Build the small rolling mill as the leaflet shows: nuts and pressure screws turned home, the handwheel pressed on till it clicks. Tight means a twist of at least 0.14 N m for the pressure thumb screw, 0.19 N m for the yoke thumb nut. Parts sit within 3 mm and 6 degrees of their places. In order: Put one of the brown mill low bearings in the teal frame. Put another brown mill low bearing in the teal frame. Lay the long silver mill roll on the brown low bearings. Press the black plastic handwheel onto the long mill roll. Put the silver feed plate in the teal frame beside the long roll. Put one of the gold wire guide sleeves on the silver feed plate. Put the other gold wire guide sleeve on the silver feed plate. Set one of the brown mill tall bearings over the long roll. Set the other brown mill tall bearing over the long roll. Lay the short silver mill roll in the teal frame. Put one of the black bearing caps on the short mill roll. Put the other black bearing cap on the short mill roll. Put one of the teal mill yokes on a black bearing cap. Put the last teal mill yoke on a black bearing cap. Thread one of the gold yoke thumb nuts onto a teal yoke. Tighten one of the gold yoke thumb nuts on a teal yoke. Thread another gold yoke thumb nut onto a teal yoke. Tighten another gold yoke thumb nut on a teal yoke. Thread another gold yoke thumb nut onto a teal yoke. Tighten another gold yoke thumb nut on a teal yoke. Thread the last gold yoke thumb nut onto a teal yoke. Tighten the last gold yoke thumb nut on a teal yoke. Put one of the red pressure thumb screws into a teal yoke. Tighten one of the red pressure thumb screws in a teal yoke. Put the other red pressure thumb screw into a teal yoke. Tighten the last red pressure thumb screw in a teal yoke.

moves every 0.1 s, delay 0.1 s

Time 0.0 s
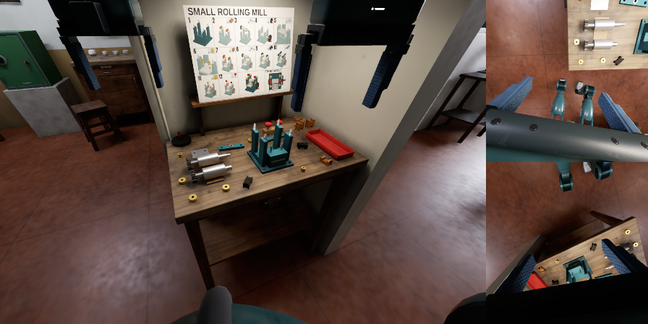C539 R534530320500600500401500487110e595489279 L441527342500600501599500513110e413490275

hold
B504498503
B513495510
B526490521
B539485531
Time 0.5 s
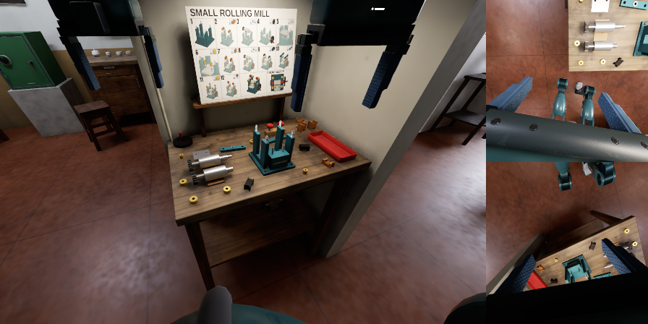C539 R534530320500600500401500487110e595489278 L441527342500600501599500513110e413490275

B549481539
B556479544
B559478546
B558478546
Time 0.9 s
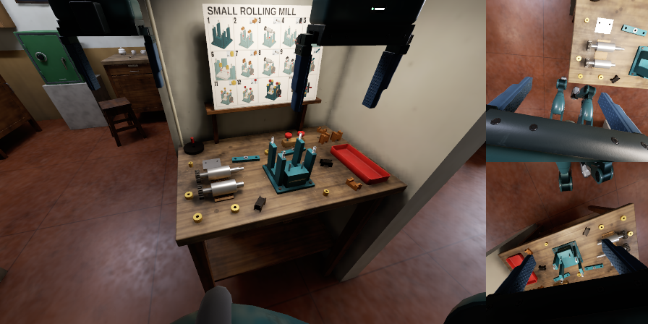C539 R534530320500600500401500487110e595489274 L441527342500600501599500513110e413490273

B554479543
B547482537
B538486530
B525490521
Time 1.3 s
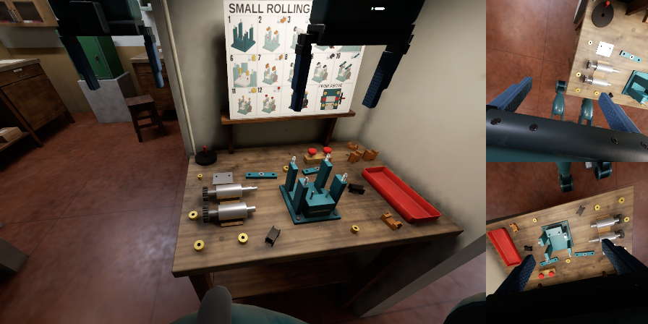C539 R534530320500600500401500487110e595489275 L441527342500600501599500513110e413489273

B511495510
hold
hold
hold
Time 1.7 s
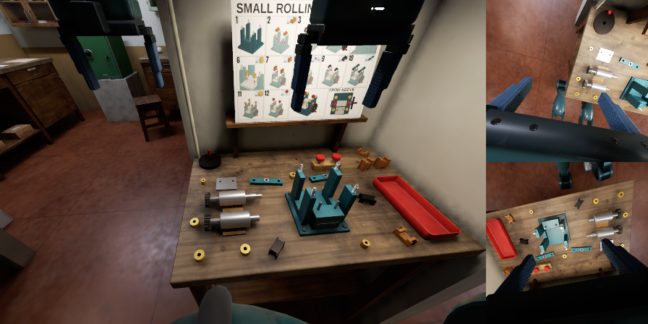C539 R534530320500600500401500487110e595489279 L441527342500600501599500513110e413490275

hold
hold
hold
R510504499500506500460
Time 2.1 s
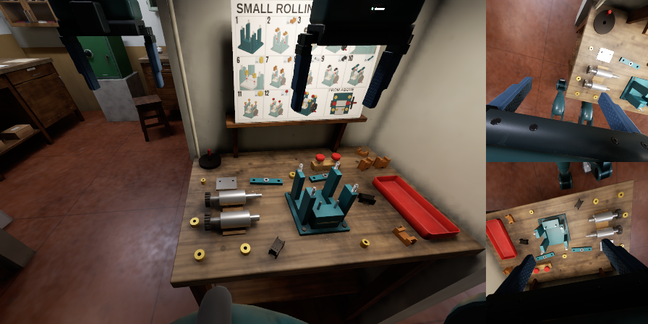C539 R534530320500600500401500487110e595489279 L441527342500600501599500513110e413490275

R522510499500514500460
R536520498500526500460e530519490
R544528497500535500460e537528489
R545531497500542500460e537535489
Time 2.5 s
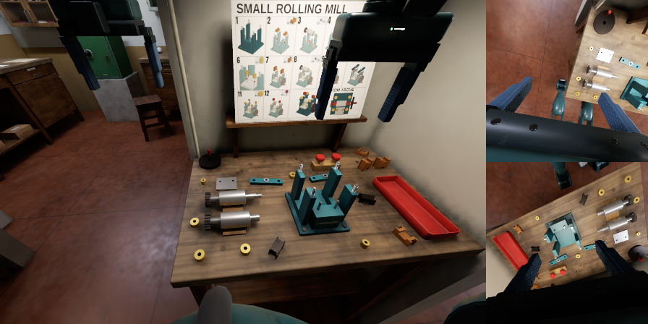C539 R544536319500600500401500514086e602493276 L441527342500600501599500513110e413490275

R542530497499544500460e533537490
R539529497499546500468e529536489
R537527498500546499500e526535488
R536526498500546499500e522535488
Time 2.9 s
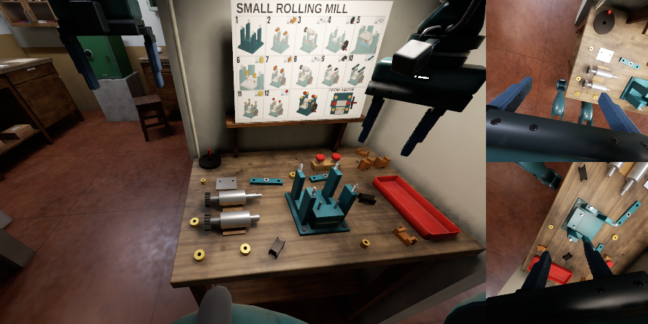C539 R562548318500600499430500571050e617508272 L441527342500600501599500513110e413490275

R535525498500546500500e520534485
R534525498500545500500e517534485
R534525497500546499500
R534527497499546499500
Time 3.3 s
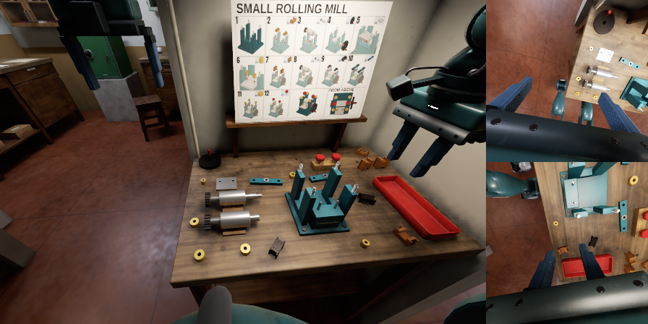C539 R576559317500600500488500599041e626523266 L441527342500600501599500513110e413489275

R532529498499545500500
R531533498500545500500
R529536498500545499500
R526542498500546499500
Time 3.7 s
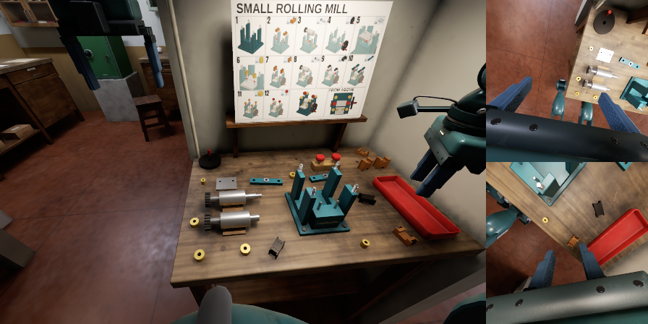C539 R590572316500600499552501585041e630537258 L441527342500600501599500513110e413489275

R523547499500544499500
R516545499500537499500
R510540499500528500500e502507488
R505530500500519500500
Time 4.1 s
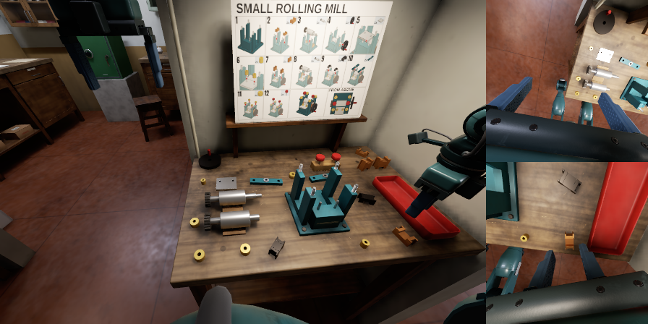C539 R598590315500600499591500542041e632547251 L441527342500600501599500513110e413490275

R503521500500511499500
R500510501501505499500
hold
hold
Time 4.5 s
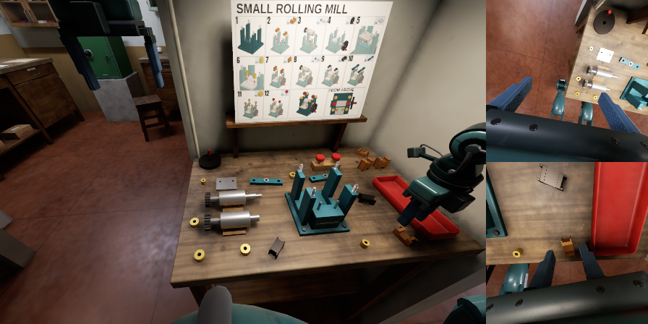C539 R599598315501600500596500528041e632548249 L441527342500600501599500513110e413489275

hold
R501511499500500501500
R501521498
R501525498
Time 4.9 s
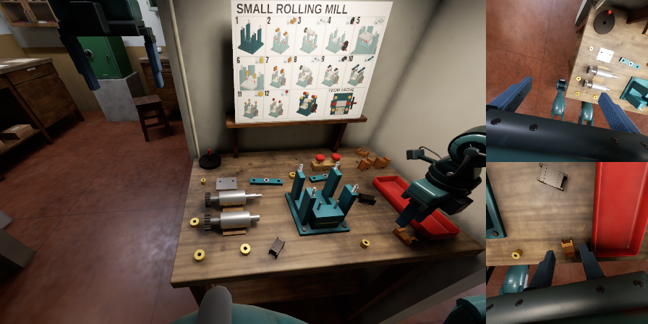C539 R599601315500600500596500528041e632548248 L441527342500600501599500513110e413490275

R501521500
R500516500
R500510500
R500506500
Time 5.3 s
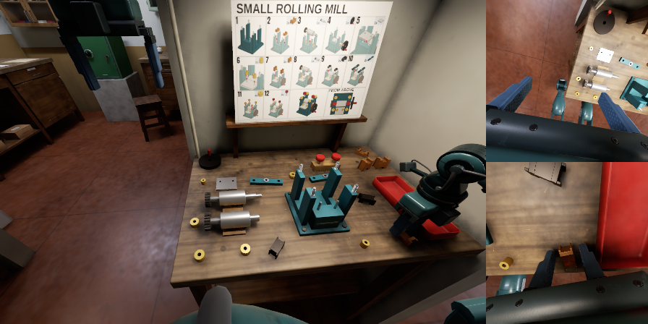C539 R599609315500600499596500528041e632548248 L441527342500600501599500513110e413490275

R500503500
hold
hold
R500500500500500500460
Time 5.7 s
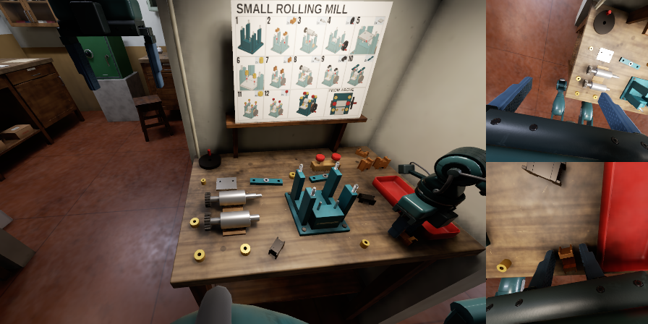C539 R599610315500600500596500528041e632548248 L441527342500600501599500513110e413490275

hold
hold
hold
hold
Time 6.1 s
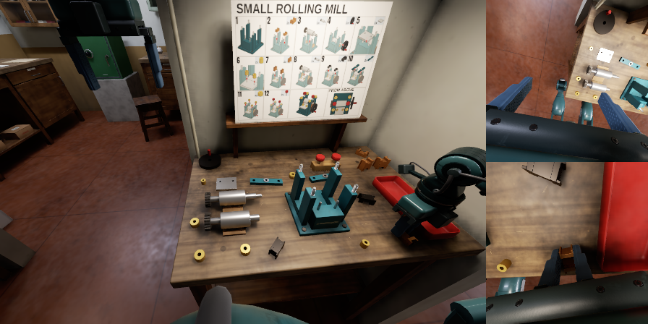C539 R599610315500600500596500528021e632548248 L441527342500600501599500513110e413490275

hold
R500498500
R500489500
R499478500
R497464501500501500500
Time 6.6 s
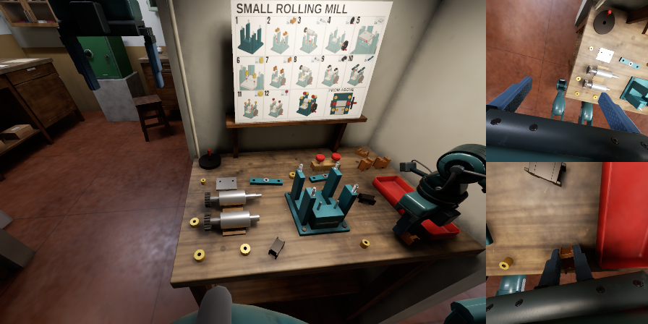C539 R599607315500600500596500528021e632548248 L441527342500600501599500513110e413490275

R495454503500502500500
R489450507500503500500
R482452511499504500500
R474459516499505500500
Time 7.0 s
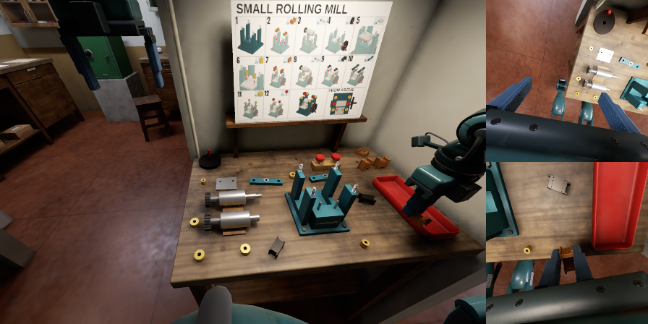C539 R596589317500600500597500525021e632546250 L441527342500600501599500513110e413490275

R467466520500505500500
R462475523500505500500
R459482525500505500500
R457488526500505500500e479471539
